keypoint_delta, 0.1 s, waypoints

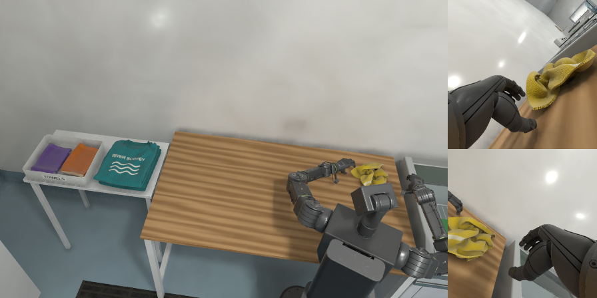R 990 1457 1184, 12 90 43, 23 -44 87, 44, tips 12 11 104, 17 68 106, 3 68 105, -10 68 102, -23 70 92. L 786 1613 1413, 60 75 28, -68 67 -32, 48, tips 13 -9 104, 18 -69 105, 3 -70 105, -11 -70 102, -23 -72 92. Base. Camera 1651, 2 72 69, 100 -3 0

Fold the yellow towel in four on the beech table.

R501499500497503496498499505t500500500i500500500m500500500r500501500 L508506505503497501497503498t500499500i500500500m500501500r500500500l500500500 B500500500
